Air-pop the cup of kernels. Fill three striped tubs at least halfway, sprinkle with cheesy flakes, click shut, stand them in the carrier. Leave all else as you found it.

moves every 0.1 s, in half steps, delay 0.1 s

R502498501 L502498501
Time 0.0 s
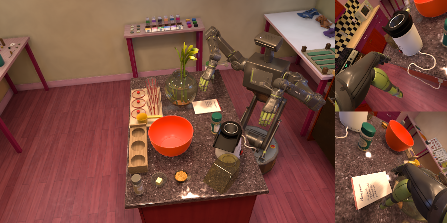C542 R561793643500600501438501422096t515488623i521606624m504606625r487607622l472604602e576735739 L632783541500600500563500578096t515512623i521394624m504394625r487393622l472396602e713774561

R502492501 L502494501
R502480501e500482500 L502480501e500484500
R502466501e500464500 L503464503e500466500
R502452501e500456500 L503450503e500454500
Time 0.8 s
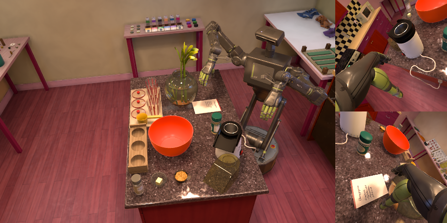C542 R561779643500600500438501422096t515488623i521606624m504606625r487607622l472604602e577725739 L632769541500600500563500578096t515512623i521394624m504394625r487393622l472396602e712763561

R503460503e498460499 L502460501e500462500
R503462503e498460499 L503462503e501462498
R502470501e497460497 L503470503e504466498
R502484501e497474497 L502484501e504480498
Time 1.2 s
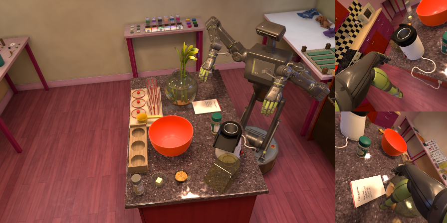C542 R561771643500600501438501422096t515488623i521606624m504606625r487607622l472604602e577716739 L632760541500600500563500578096t515512623i521394624m504394625r487393622l472396602e713754561

hold
hold
L503496503
hold
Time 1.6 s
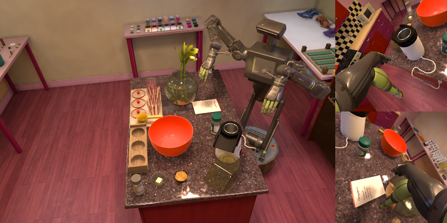C542 R561770643500600501438501422096t515488623i521606624m504606625r487607622l472604602e576712739 L632760541500600500563500578096t515512623i521394624m504394625r487393622l472396602e713751561

hold
B501503498
B502508493
B503515487
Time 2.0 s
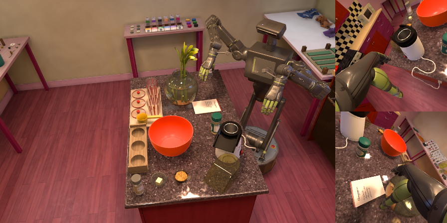C542 R561770644500600500437501422096t515488623i521606624m504606625r487607622l472604602e577712739 L631759541500600500563500577096t515512623i521394624m504394625r487393622l472396602e713751560

B505522482
B508529477
B509535472
B510541467
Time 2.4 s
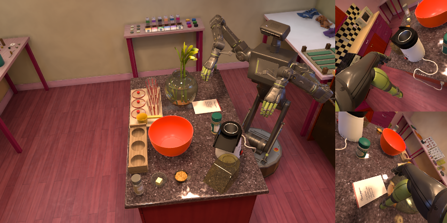C542 R565770642500600500433500426096t515488623i521606624m504606625r487607622l472604602e585712736 L630759536500600500568500573096t515512623i521394624m504394625r487393622l472396602e713751551

B512546462
B514550458
B515554455
B516557452
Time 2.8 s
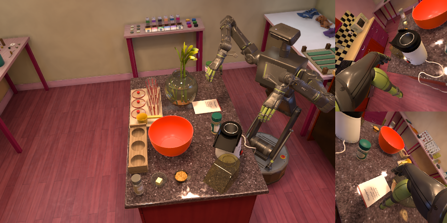C542 R574770638500600500424501434096t515488623i521606624m504606625r487607622l472604602e604712730 L625759525500600500576500565096t515512623i521394624m504394625r487393622l472396602e709751532

B517560450
B518562449
B518564447
B518565446
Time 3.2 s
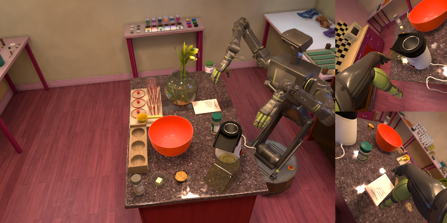C542 R583770631500600500415501447096t515488623i521606624m504606625r487607622l472604602e627712718 L617760511500600500585500552096t515512623i521394624m504394625r487393622l472396602e701751506

B518564446
B518563448
B517562449
B517560450
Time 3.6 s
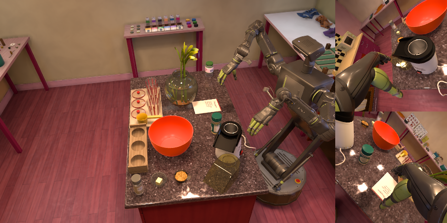C542 R593770622500600500408501461096t515488623i521606624m504606625r487607622l472604602e649712701 L606760499500600500593500538096t515512623i521394624m504394625r487393622l472396602e688751480

B516557453
B515553456
B513549459
B512544463
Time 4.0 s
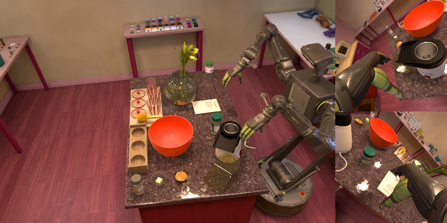C542 R599770613500600501403501475096t515488623i521606624m504606625r487607622l472604602e667712683 L595760489500600500597500524096t515512623i521394624m504394625r487393622l472396602e674751459

B510539468
B508533473
B507527478
B505521483
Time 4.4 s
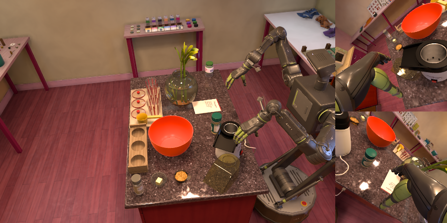C542 R603770607501600500401501484096t515488623i521606624m504606625r487607622l472604602e678712669 L587760484500600500599500515096t515512623i521394624m504394625r487393622l472396602e662751445

B503514488
B501507494
B500503497
B499507496
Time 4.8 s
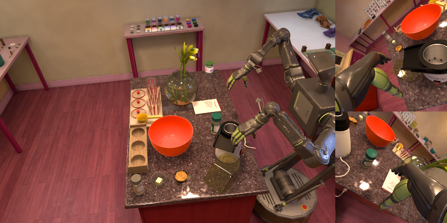C542 R604770605501600500401501487096t515488623i521606624m504606625r487607622l472604602e682712664 L585760482500600500599500512096t515512623i521394624m504394625r487393622l472396602e657751441

B497514490
B495522485
B494529480
B493536475
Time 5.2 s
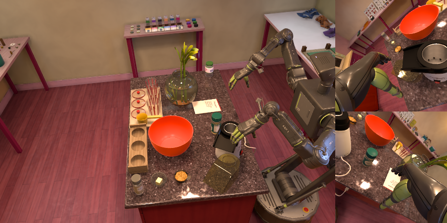C542 R608770604501600500400501490096t515488623i521606624m504606625r487607622l472604602e687712659 L585759482500600499600500509096t515512623i521394624m504394625r487393622l472396602e656751437

B492542471
B491547467
B491552464
B490556461
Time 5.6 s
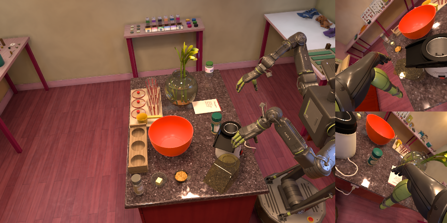C542 R619770594501600500400501499096t515488623i521606624m504606625r487607622l472604602e701712644 L585760475500600500600500500096t515512623i521394624m504394625r487393622l472396602e652751425

B490559459
B489562457
B489563456
B488564456
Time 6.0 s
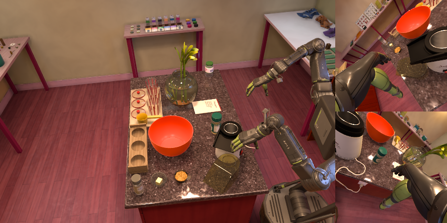C542 R632770580501600500401501512096t515488623i521606624m504606625r487607622l472604602e719712620 L583760466500600500599500487096t515512623i521394624m504394625r487393622l472396602e643751409

B489565455
B489564456
B489562457
B489560459
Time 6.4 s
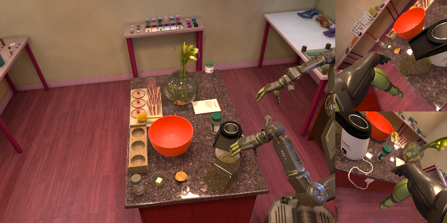C542 R644770563501600500403501525096t515488623i521606624m504606625r487607622l472604602e736712591 L580760457500600500596500474096t515512623i521394624m504394625r487393622l472396602e632751392

B490557460
B491552463
B491547467
B492542471
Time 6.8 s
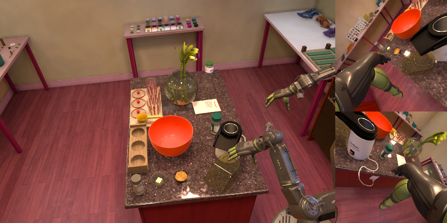C542 R653770547501600500407501537096t515488623i521606624m504606625r487607622l472604602e748712564 L576760449500600500593500463096t515512623i521394624m504394625r487393622l472396602e620751379

B493537475
B494530479
B495523484
B497516489
